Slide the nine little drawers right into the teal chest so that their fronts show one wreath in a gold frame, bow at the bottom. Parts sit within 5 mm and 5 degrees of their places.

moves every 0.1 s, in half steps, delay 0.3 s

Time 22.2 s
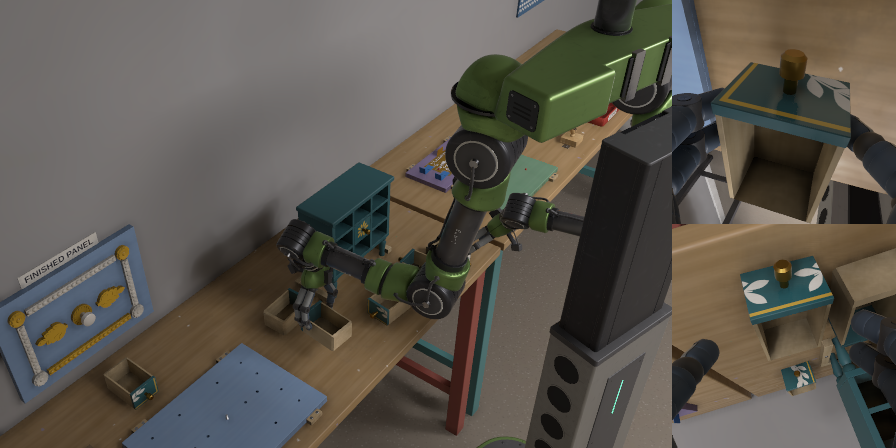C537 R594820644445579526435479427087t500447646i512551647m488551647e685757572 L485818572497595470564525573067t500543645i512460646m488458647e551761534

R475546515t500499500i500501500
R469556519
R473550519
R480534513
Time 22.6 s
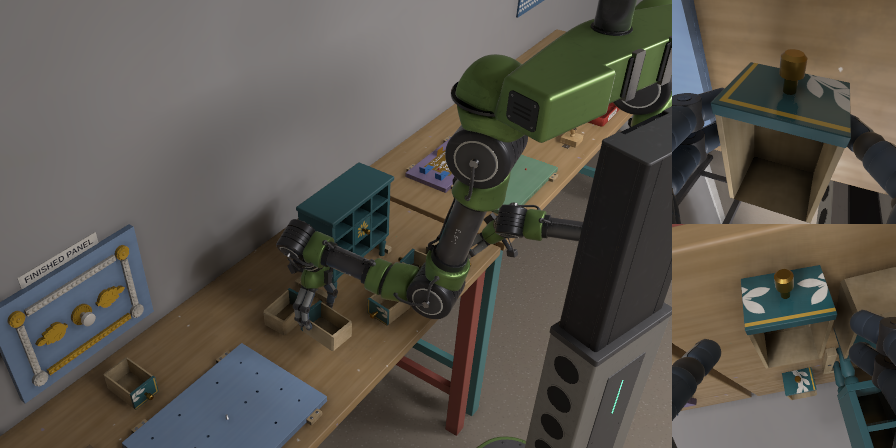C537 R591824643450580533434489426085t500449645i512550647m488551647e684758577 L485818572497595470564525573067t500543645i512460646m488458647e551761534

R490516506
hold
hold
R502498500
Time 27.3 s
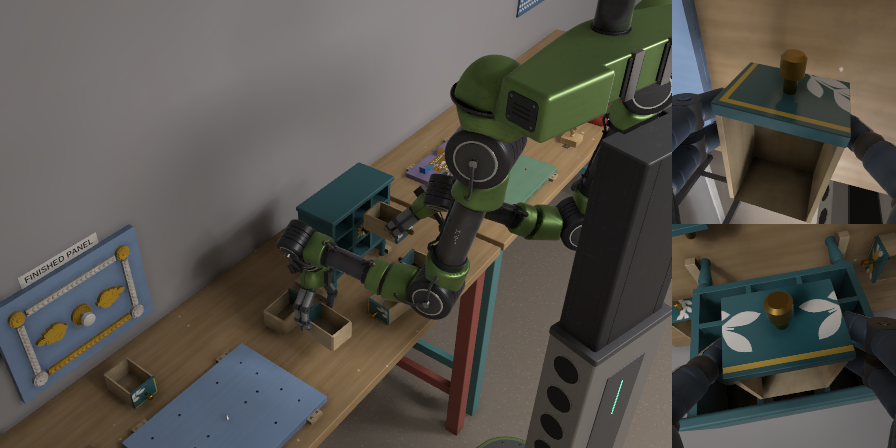C537 R539782619446578532438489422065t500460645i512541647m488543647e641762589 L485818572497595470564525573067t500543645i512460646m488458647e551761534

R477498521
R471498525
R465498529
R459498536
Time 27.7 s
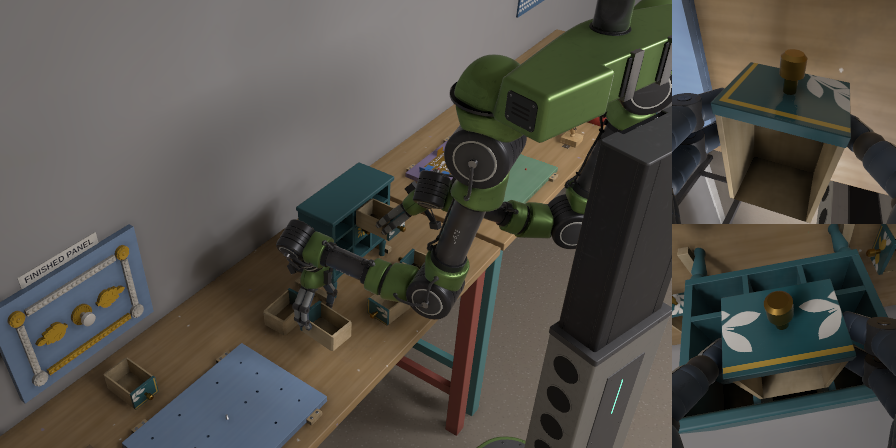C537 R534783623447578532437489423065t500460645i512541647m488543647e636761590 L485818572497595470564525573067t500543645i512460646m488458647e551761534

R457498538
R461498533
R469496527
R485498515
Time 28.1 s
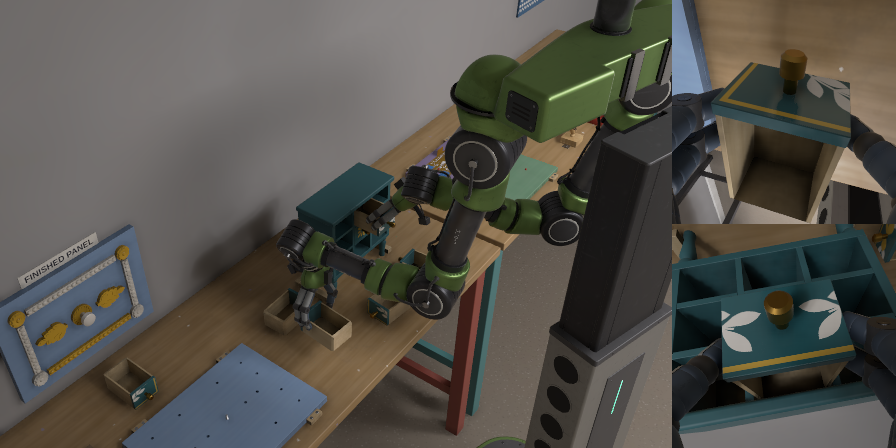C537 R527783629447578532437489423065t500460645i512541647m488543647e630759591 L485818572497595470564525573067t500543645i512460646m488458647e551761534

R494498506
hold
hold
hold
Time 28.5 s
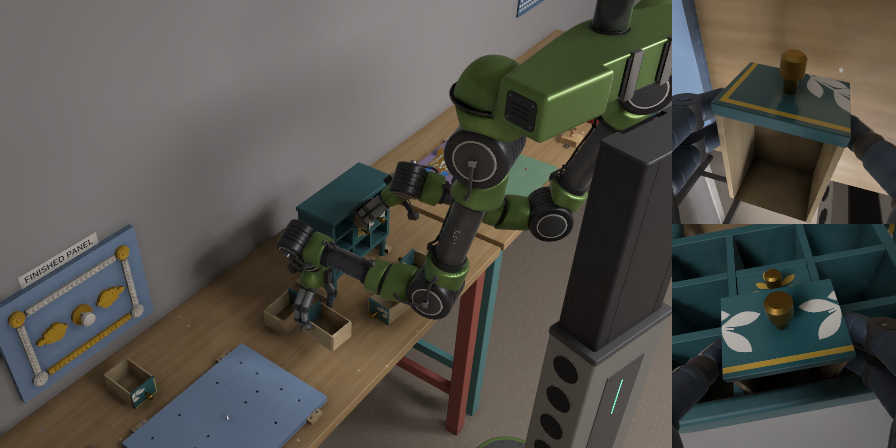C537 R522783633447578532437490423065t500460645i512541647m488543647e624757593 L485818572497595470564525573067t500543645i512460646m488458647e551761534

Rt500518497i500485498m500482497
R506498498t500506500i500495500m500494500
Rt500499500i500501500m500501500
Rt500498500i500502500m500502500
R506498498t500497500i500503500m500503500
R510500494t500497500i500504500m500504500
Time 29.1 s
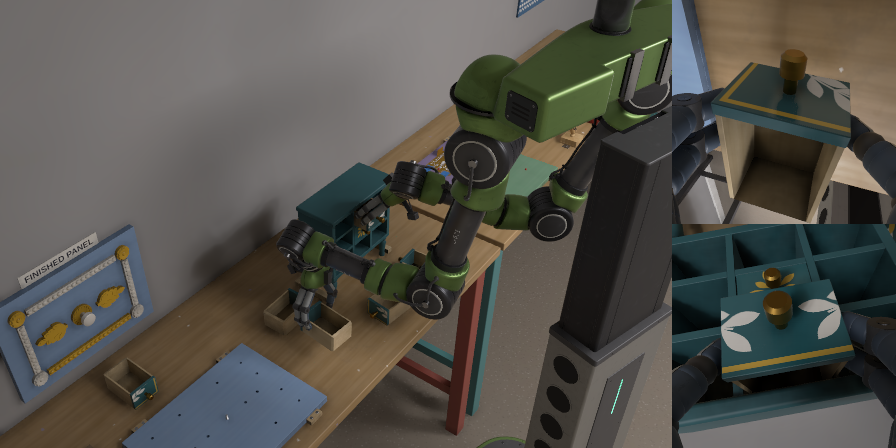C537 R522783633447578532437489423066t500459645i512542647m488543647e624757593 L485818572497595470564525573067t500543645i512460646m488458647e551761534

R525500481t500487500i500511500m500512500
R545500466t500487500i500511500
R569502461500498498500m500507500
R587508467498498496500
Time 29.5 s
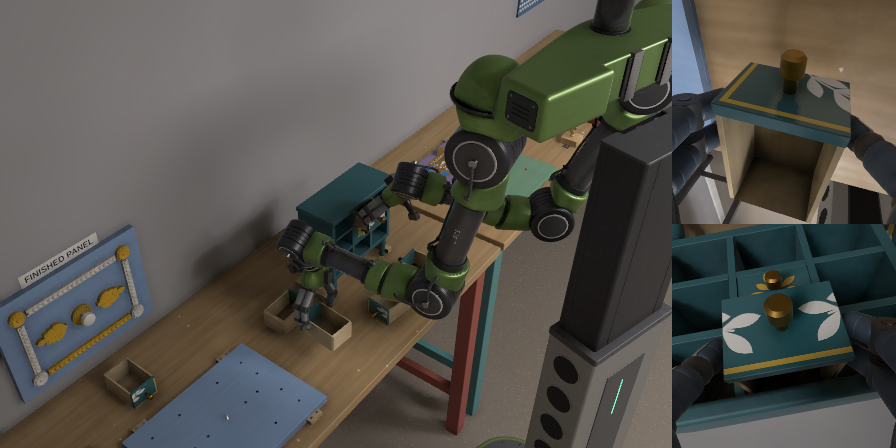C537 R522783632447578532437489423074t500455645i512546647m488547647e625757592 L485818572497595470564525573067t500543645i512460646m488458647e551761534

R592516489498498496500
R583522513496498496500
R557522534498498496500
R528518545
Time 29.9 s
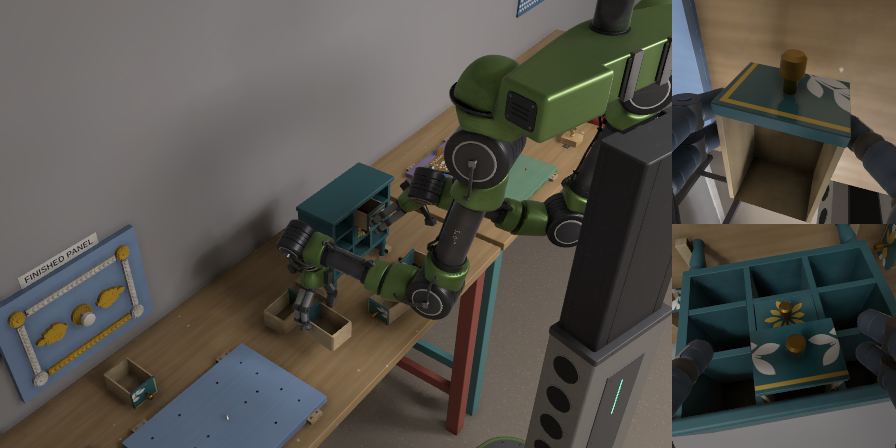C537 R534784627448579532438490422095t500443645i512555647m488556647e634760591 L485818572497595470564525573067t500543645i512460646m488458647e551761534

R498510544
R477504541
R465498535
R461498533
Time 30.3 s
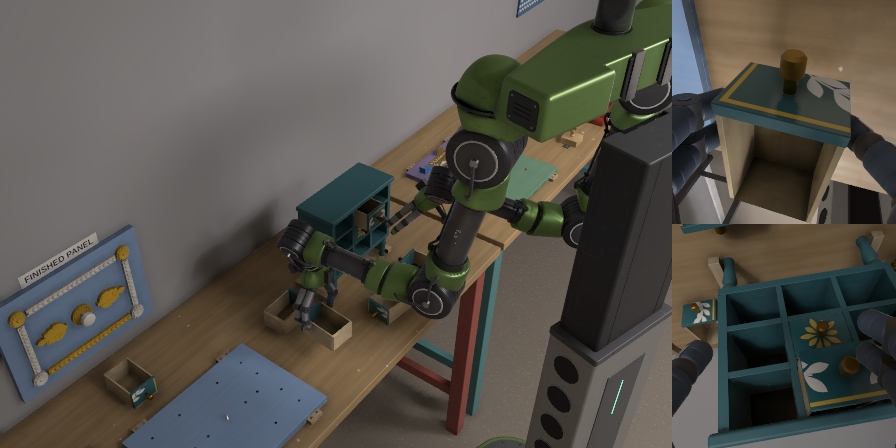C537 R543787631449580530439490422095t500443645i512555647m488556647e643762591 L485818572497595470564525573067t500543645i512460646m488458647e551761534

R463496531
R469496527
R481496517
R492498508
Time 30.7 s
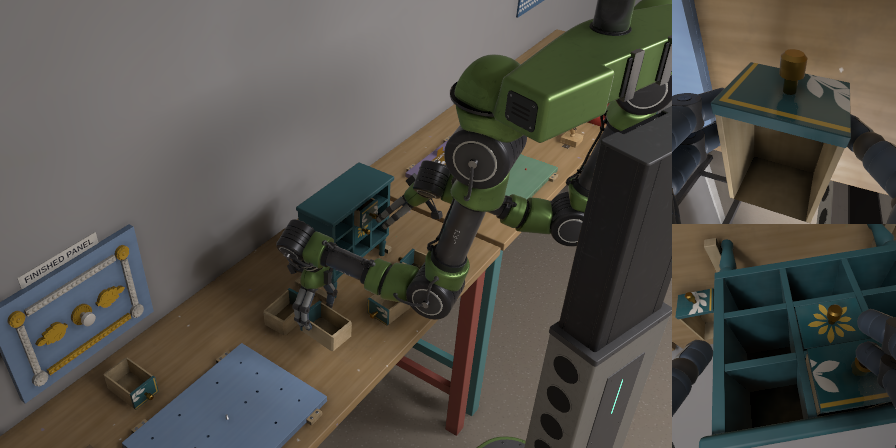C537 R536788639449581530439490422095t500443645i512555647m488556647e638761593 L485818572497595470564525573067t500543645i512460646m488458647e551761534

hold
hold
Lt500475496m500522496
hold
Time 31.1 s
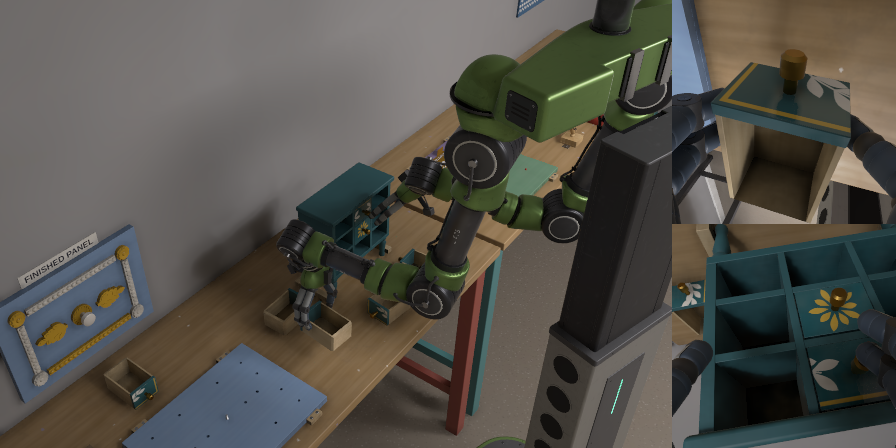C537 R533787641449581530438490422095t500443645i512555647m488556647e633760594 L485818572497595470564525573067t500543645i512460646m488458647e551761534

hold
R521498483 L486484495496510510500
R543496464 L470472487495520522500
R564494440500500502500 L455460478493532532500
R573494425 L451456470491540536500
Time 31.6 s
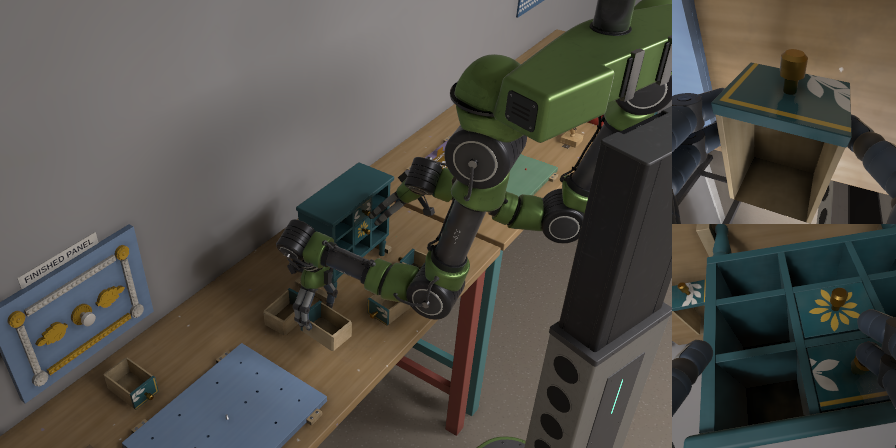C537 R533787641449581530438490422095t500443645i512555647m488556647e633760594 L485818572497595470564525573066t500543645i512460646m488459646e551761534

R571496419 L448464458487546534500
R561498424 L452476448485550531500
R546498440 L458490437483554523500
R530500457 L463502429483556515500
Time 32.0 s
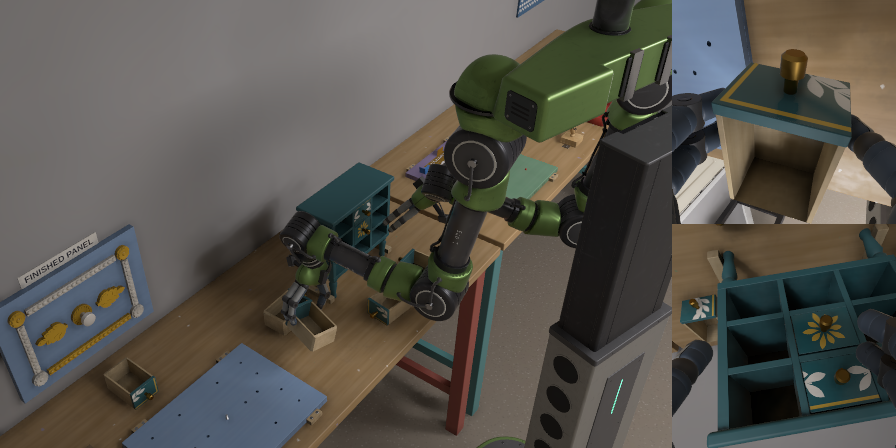C537 R543787631448580530438490422095t500443645i512555647m488556647e642762591 L476812568474591469571540558066t500543645i512460646m488459646e553762533

R517500475 L469508423480558509500
L475508421478558503500
L481506419478558499500
L485500420476556497500
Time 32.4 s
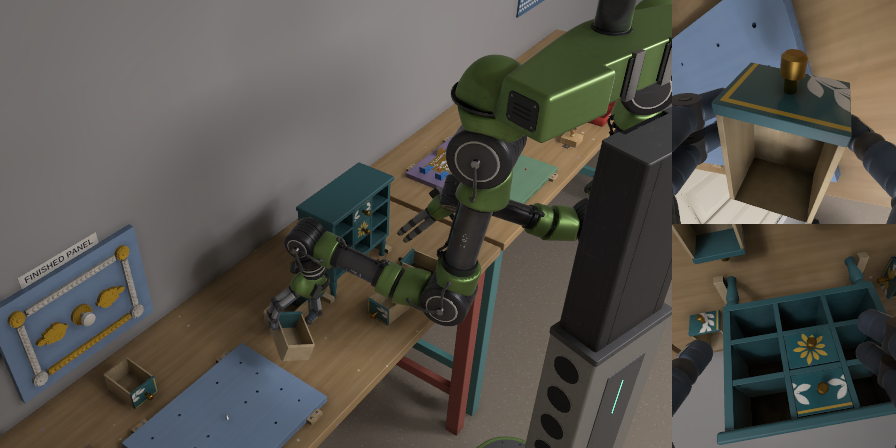C537 R550787622448580530438490422095t500443645i512555647m488556647e651763590 L468810557453584473579554529066t500543645i512460646m488459646e557762530

L489496420474556495500
L491488422472554495500
L491482424470554495500
L493476426468552497500
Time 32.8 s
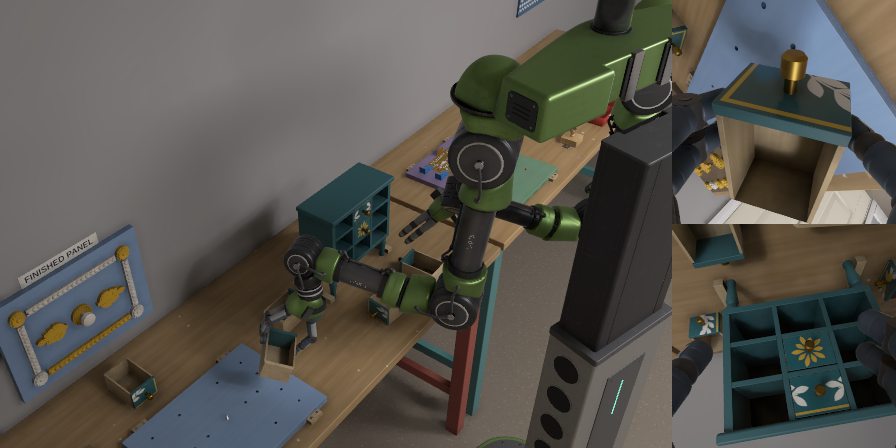C537 R551787621448580530438490422095t500443645i512555647m488556647e652763589 L464811543445581480583555493066t500543645i512460646m488459646e561763528

L493468430464550501500
L494464432462548503500
L494462436462544507500
L496464442464540507500
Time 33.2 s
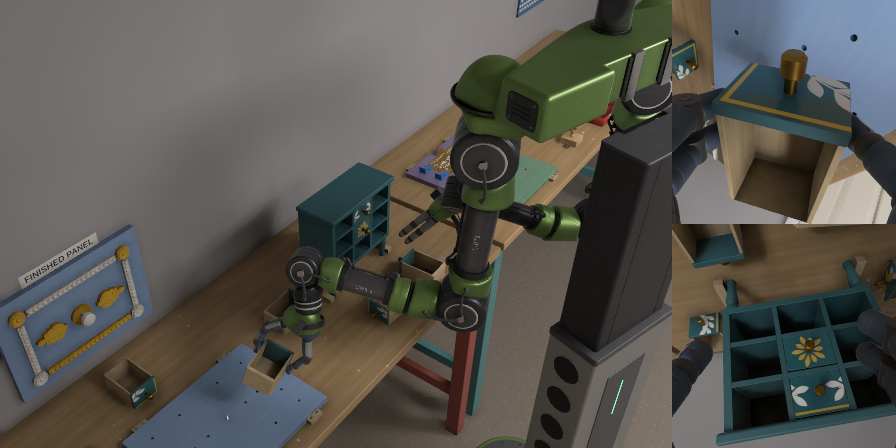C537 R551787621448580530438490422095t500443645i512555647m488556647e652763589 L462808530441579484577549458066t500543645i512460646m488459646e564763526

L498470454470532507500
L499476468478522507500
L499486482488512504500
hold
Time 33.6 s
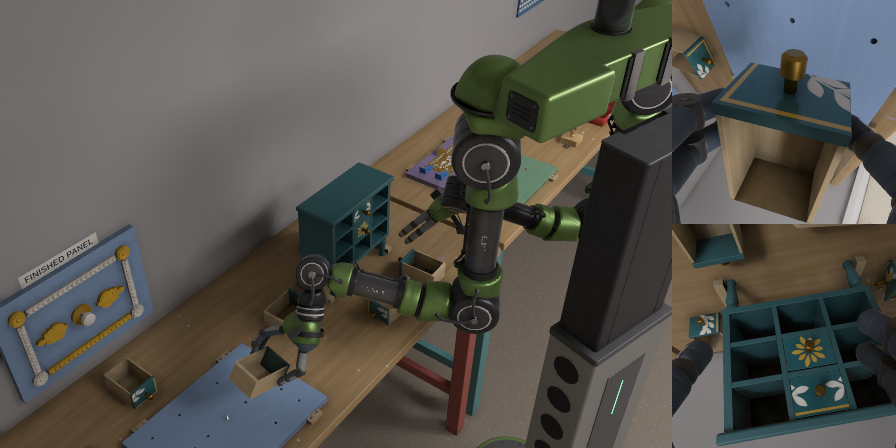C537 R551787621448580530439490422095t500443645i512555647m488556647e652763589 L460802519435574484560538430066t500543645i512460646m488459646e570763525

L502496498498502502500
hold
hold
hold
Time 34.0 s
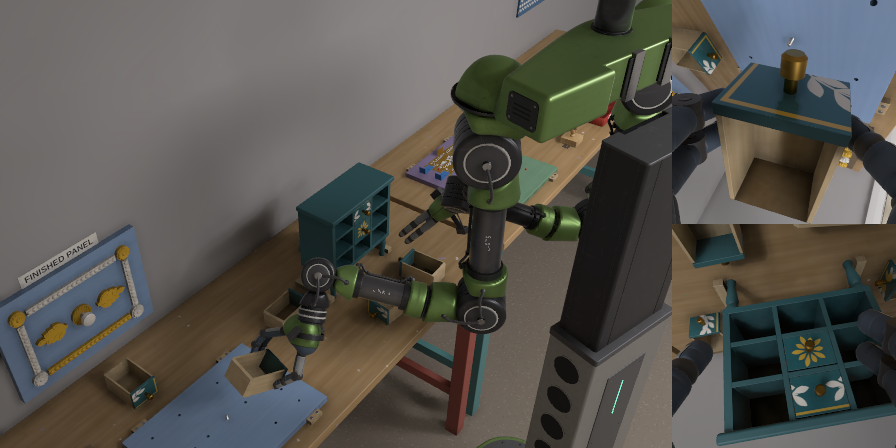C537 R551787621448580530438490422095t500443645i512555647m488556647e652763589 L460800516432572484554534423066t500543645i512460646m488459646e573763525

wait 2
B500496501
B500489503
B501481506
B501474508
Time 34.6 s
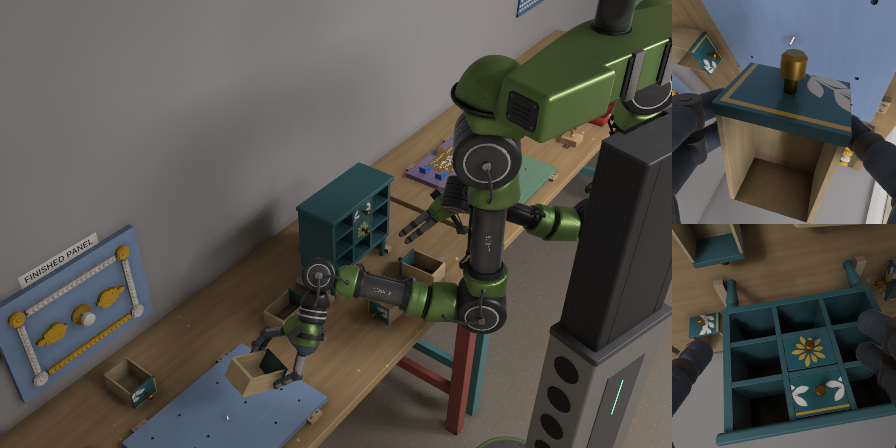C537 R551787621448580530439490422095t500443645i512555647m488556647e652763589 L460800516432571484554534423066t500543645i512460646m488459646e574763525

R510498504 B501466510
B501459512
B502453514
B502448515
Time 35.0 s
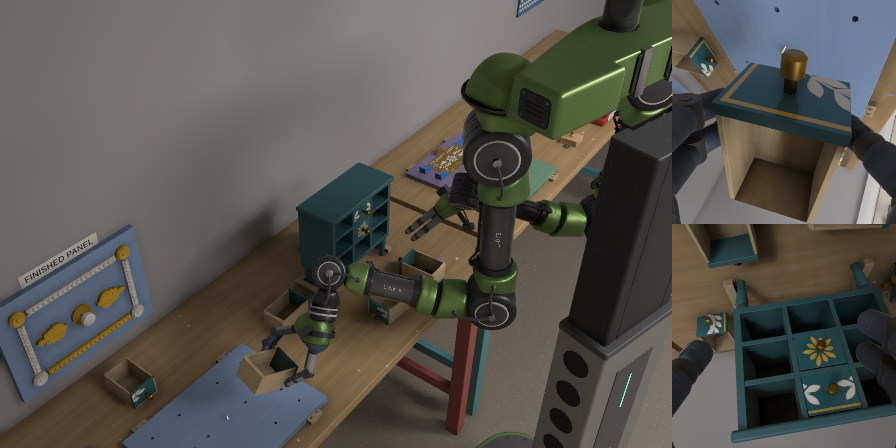C537 R556787625448580529440490421095t500443645i512555647m488556647e657763594 L467800518432571483555534424066t500543645i512460646m488459646e580763528

B502444516
B502439518
B503435519
B503432520
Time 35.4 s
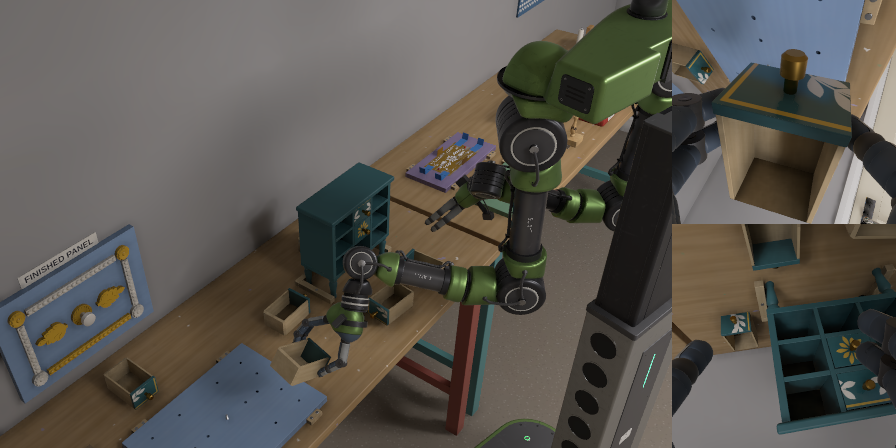C537 R568787633447580527443490418095t500443645i512555647m488556647e671763608 L483800524433571480558534426066t500543645i512460646m488459646e596763539

B503430521
B503429521
B503429521
L500498500 B503429521
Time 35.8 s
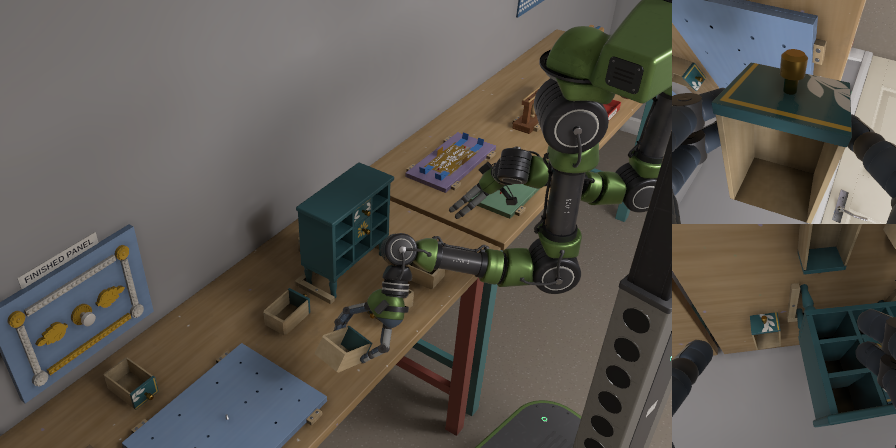C537 R587787649445580524448490415095t500443645i512555647m488556647e689763628 L510800534434571476563534430066t500543645i512460646m488459646e618763554

B503430521
B502433520
B502436519
B502440518
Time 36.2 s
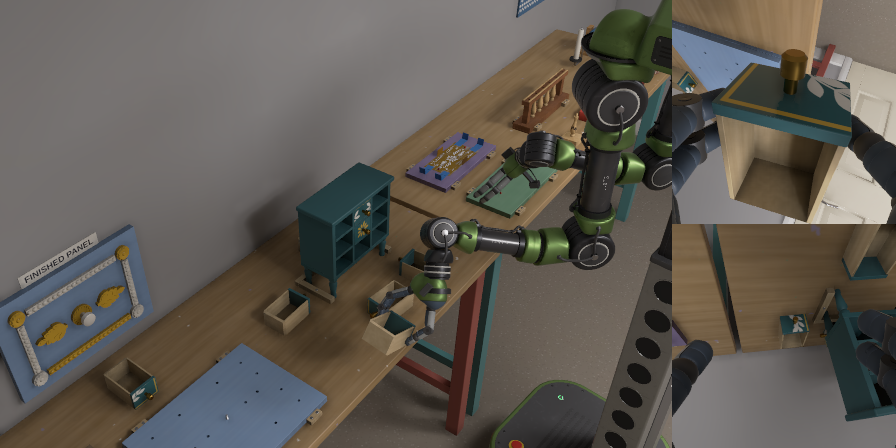C537 R605787666444580520454490412095t500443645i512555647m488556647e708763651 L535800547436571472567534434066t500543645i512460646m488459646e642763573

B503444517
R500500498500500498500 B502449515
B502455513
B501462511
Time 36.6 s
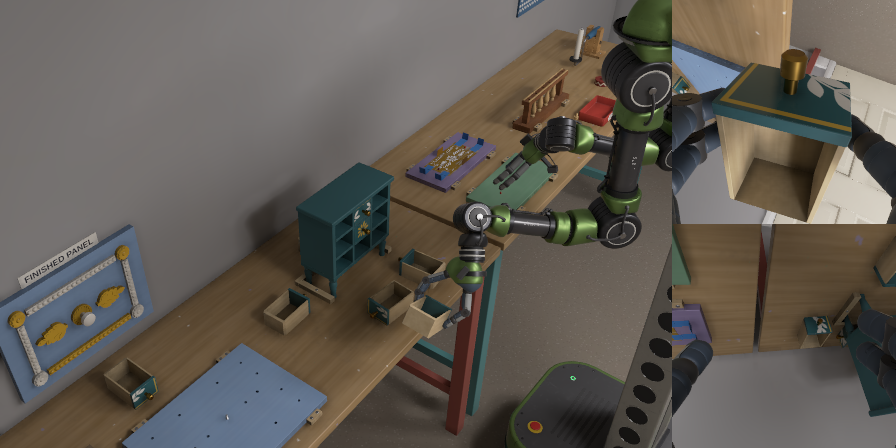C537 R620787682442580517459490409095t500443645i512555647m488556647e723763673 L557800559437571468571534438066t500543645i512460646m488459646e662763592

B501468509
B501475507
B500483505
B500491503
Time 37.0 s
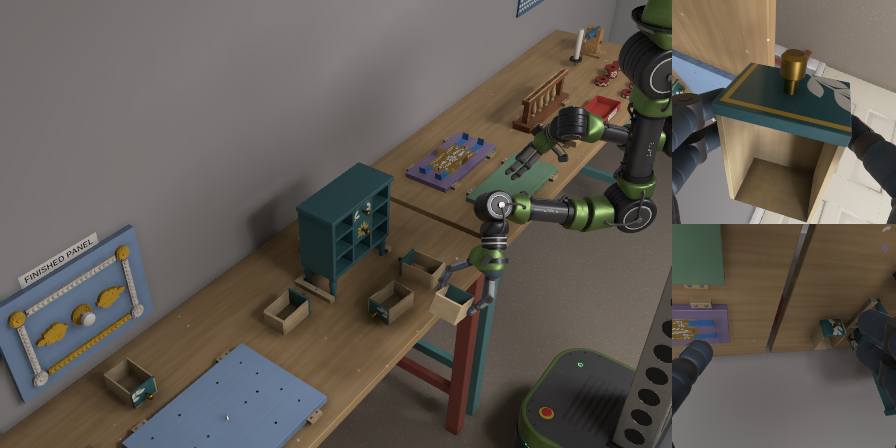C537 R629787694443581514463490408095t500443645i512555647m488556647e733763690 L571800568439571465573534441066t500543645i512460646m488459646e676763606

hold
hold
hold
hold
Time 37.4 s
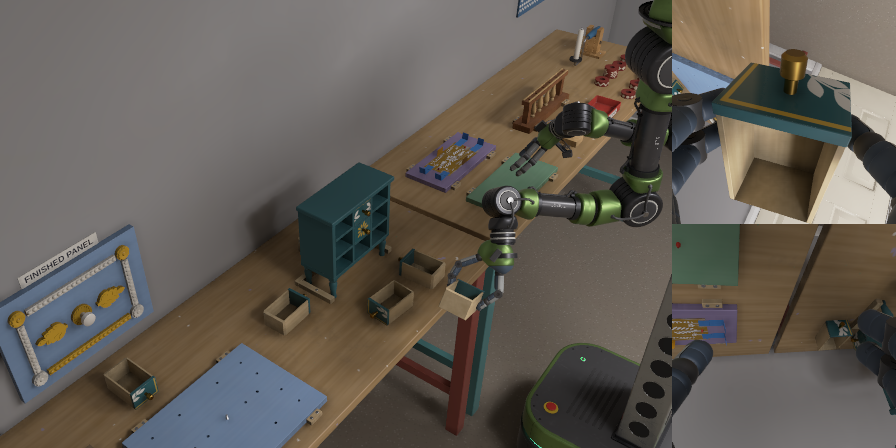C537 R632787698442581514464490407095t500443645i512555647m488556647e737763696 L576800571439571465574534442066t500543645i512460646m488459646e681763612

hold
hold
R504502502 L504500502
R502514500e500516500 L502514500e500516500
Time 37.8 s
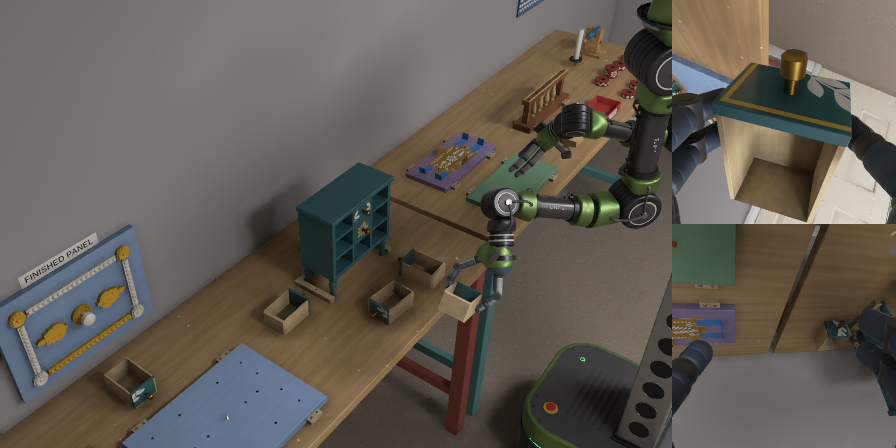C537 R631787697443581514464490407095t500443645i512555647m488556647e737763696 L575800570439571465574534442066t500543645i512460646m488459646e681763611

R502532498e500534500 L502532498e500534500
R502550498e502548500 L502550500e500548500
R502560500e502552500 L502558500e502552500
R504560502e502552500 L504558502e502552500
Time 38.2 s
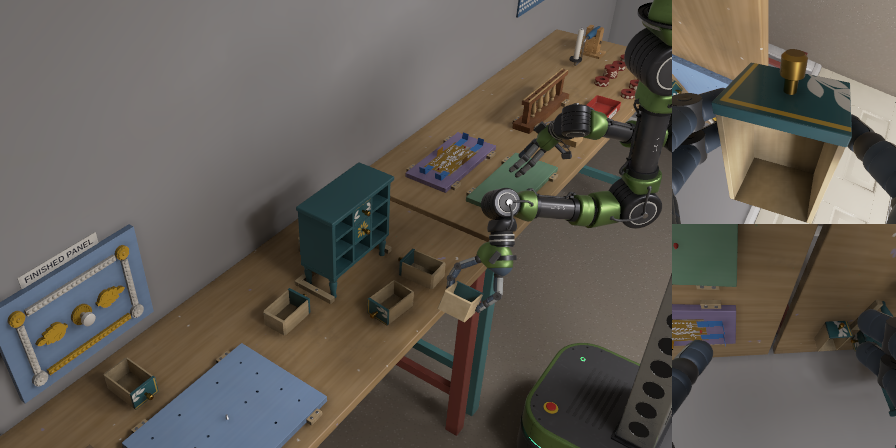C537 R632788697442581514464490407095t500443645i512555647m488556647e737763696 L575802571439571465574534442066t500543645i512460646m488459646e681763612

R504556502e502552500 L504554500e502552500
R504546500e500552500 L504546500e500552500
R504530500e496546498 L504530500e498546500
L502514500
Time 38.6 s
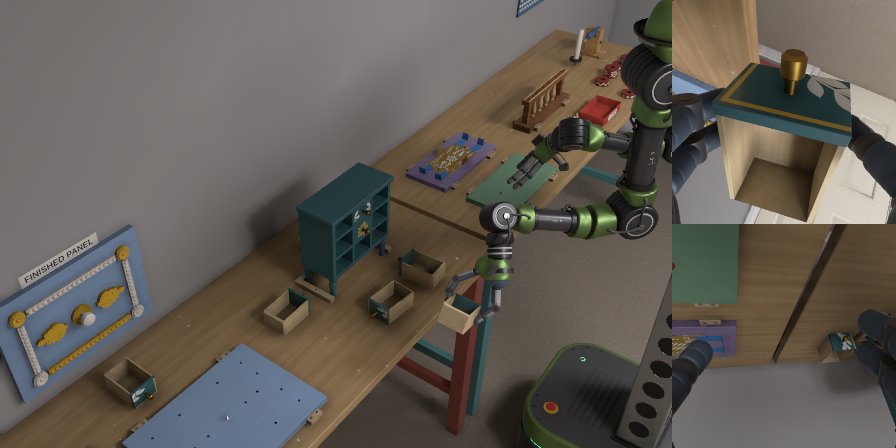C537 R632797697443581514464490407095t500443645i512555647m488556647e738772696 L575810570439571465574534442066t500543645i512460646m488459646e681772612

L502502500
R502500500
hold
hold
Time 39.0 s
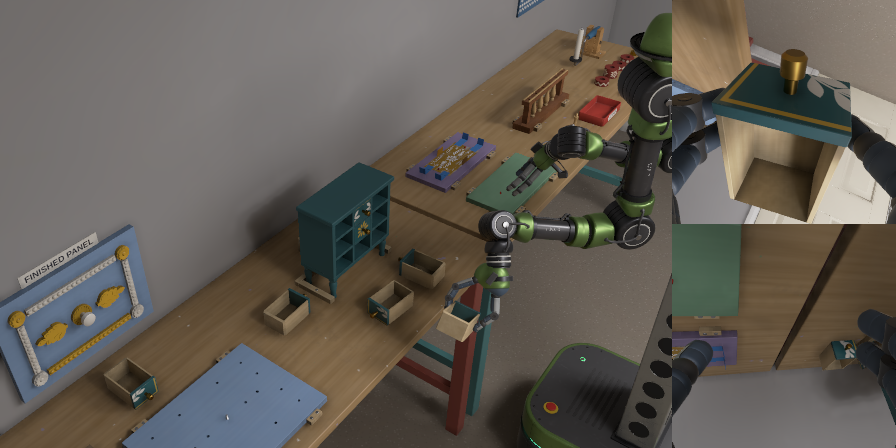C537 R632804697443581514464490407095t500443645i512555647m488556647e737780696 L575817571439571465574534442066t500543645i512460646m488459646e681780612

hold
L497492516504510492500
L489486534507522484500
L480478551511536478500
L476474561513542474500
L474470567513548472500
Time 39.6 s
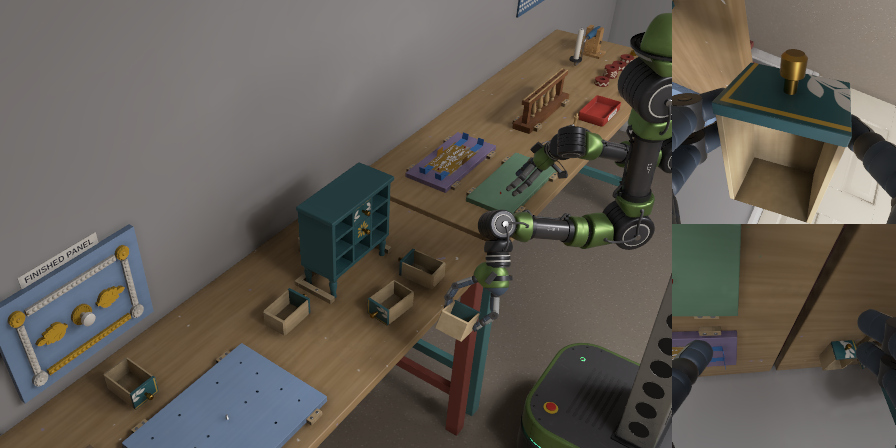C537 R632804697443581514464490407095t500443645i512555647m488556647e737780696 L575817572440573467573533440066t500543645i512460646m488459646e681780611

L472466569511550472500
L473464571509552474500
L473462571507554476500
L475460573505554480500
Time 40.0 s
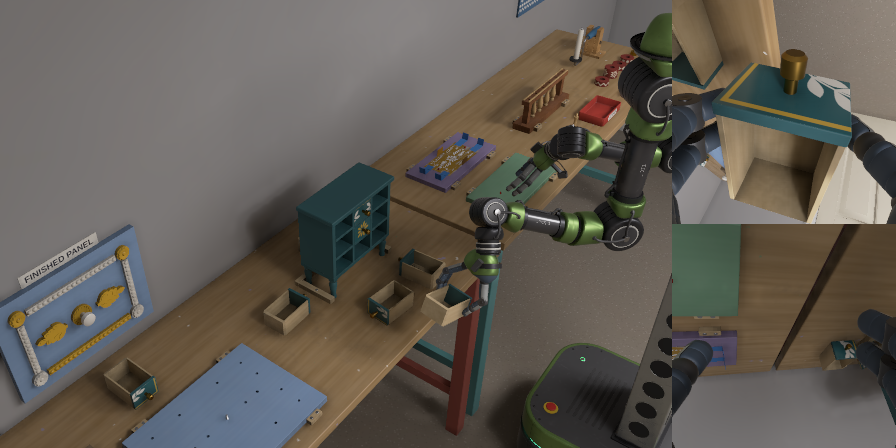C537 R632804697443581514464490407095t500443645i512555647m488556647e737780696 L570813583447584488561527425066t500543645i512460646m488459646e674780611

L475460573505556482500
L477458573503556486500
L477456571504558488500
L478456569502558488500
